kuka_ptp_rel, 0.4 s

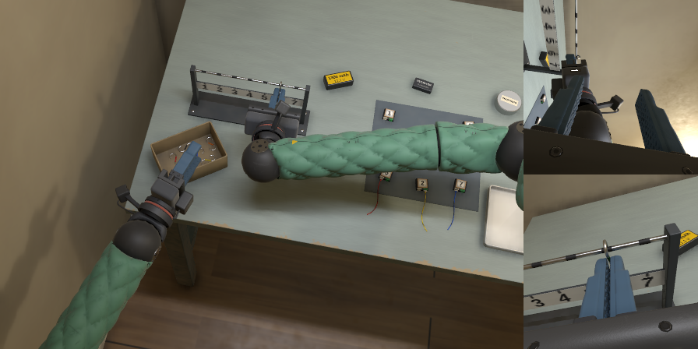R joints 61 28 -89 93 -7 -97 -76, 893 -134 140, 79 -53 -31, -55 -83 0, 2. L joints 34 49 -56 110 48 1 91, 780 102 229, 63 -77 0, -6 -5 100, 53. Torso joints 818. Camera 215 231 1393, 37 -18 -91, -39 -92 3

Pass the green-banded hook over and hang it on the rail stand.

R: PTP_REL {A1 -0.18, A2 -0.09, A3 -0.07, A4 -0.32, A5 -0.14, A6 0.21, A7 0.17}
R: GRIP(0.0)
